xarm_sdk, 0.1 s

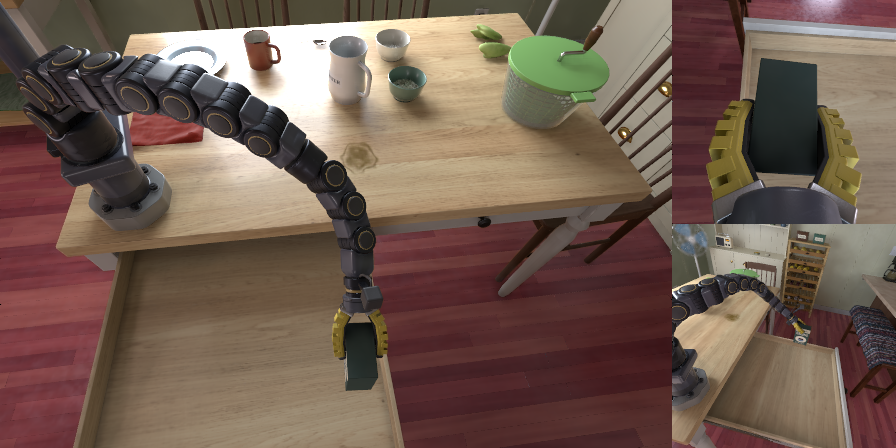R 327 -529 216, -29 -78 -55, -94 35 1, 46. Camera 231 -643 804, 22 50 -84, 92 -39 1
arm.set_servo_cartesian([327.2, -528.6, 216.2, 179.3, -56.4, -109.6])
arm.set_gripper_position(442)

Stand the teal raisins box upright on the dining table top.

arm.set_servo_cartesian([323.7, -491.2, 249.2, 179.3, -56.4, -107.6])
arm.set_gripper_position(305)
